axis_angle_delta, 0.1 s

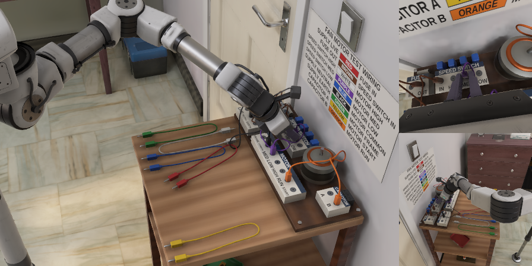R 844 -247 878, 60 -19 -78, -30 -95 0, 17. Base. Camera 80 -944 1802, 41 61 -68, 83 -56 -1

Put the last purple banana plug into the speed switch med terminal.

position: -0.5 0.1 0.6; gripper: 2.5
base: 0.0 0.0 0.0
